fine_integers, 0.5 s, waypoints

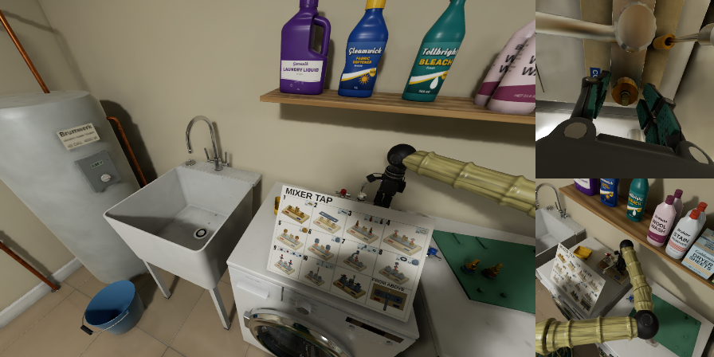R 678 -546 942, 0 0 -100, 78 -62 0, 55. Base. Camera 139 -11 1477, 83 -9 -56, -11 -99 0
67842,-54599,94183,28266,13658,-60,5474,0,0,0

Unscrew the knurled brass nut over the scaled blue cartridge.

67837,-54629,93938,28277,13663,-49,2971,0,0,3
